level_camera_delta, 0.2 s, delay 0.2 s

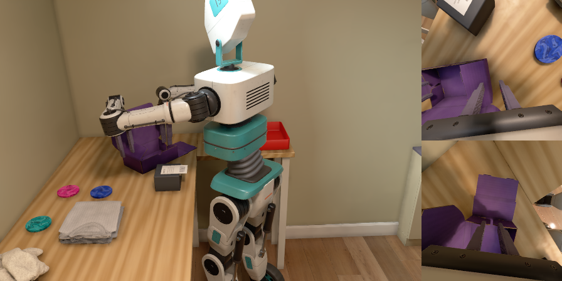R -256 799 1790, -1 100 0, 73 1 -68, 34. L -423 772 1617, 6 99 8, -69 10 -72, 43. Base. Camera 873, -1 41 91, 100 4 0

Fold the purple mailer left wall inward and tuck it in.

R502513503500501499504 L516532518498499500499 B500500500
